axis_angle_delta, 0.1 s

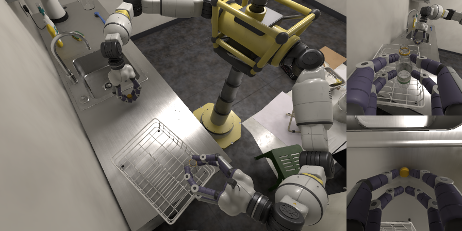R 773 -277 37, 2 22 -98, -99 11 0, 30, tips 30 -27 234, 29 29 234, -29 14 229, -29 -13 229. L 830 362 259, 17 -91 -36, -97 -21 7, 30, tips 30 27 234, 29 -28 234, -29 -36 234, -29 35 234. Camera 1032 468 1024, -33 -40 -86, -76 64 0

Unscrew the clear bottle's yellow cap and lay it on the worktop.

right position: -0.2 0.1 2.6; rotation: -0.68 -0.71 -0.16 3.1; gripper: 4.5; thumb: 0.0 -0.8 0.0; index: 0.0 0.8 0.0; middle: 0.0 1.5 0.3; ring: 0.0 -1.6 0.3
left position: -0.1 0.0 -3.6; rotation: 0.76 -0.64 -0.06 0.5; gripper: 1.5; thumb: -0.1 -1.1 -0.4; index: 0.1 1.6 -0.5; middle: 0.1 1.3 -0.3; ring: 0.1 -1.3 -0.3
